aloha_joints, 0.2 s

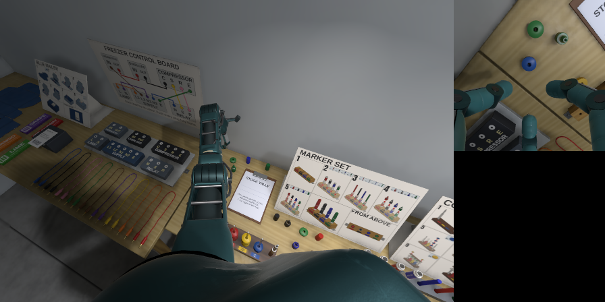R joints 32 50 46 -11 -57 -163, 593 -342 942, 0 0 -100, -69 72 0, 44, tips 0 -31 153, 26 15 153, -26 15 152. Torso joints 737. Base. Head -35 52. Camera 91 -43 1625, 51 -35 -79, -57 -82 0
[0.561, 0.875, 0.802, -0.185, -1.003, -2.851, 0.30, 0.000, -0.031, 0.153, 0.026, 0.015, 0.153, -0.026, 0.015, 0.152, 0.737, 0.000, 0.000, 0.000, -0.610, 0.907]

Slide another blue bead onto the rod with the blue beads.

[0.561, 0.876, 0.804, -0.185, -1.006, -2.852, 0.30, 0.000, -0.031, 0.153, 0.026, 0.016, 0.153, -0.026, 0.015, 0.152, 0.711, 0.000, 0.000, 0.000, -0.608, 0.907]
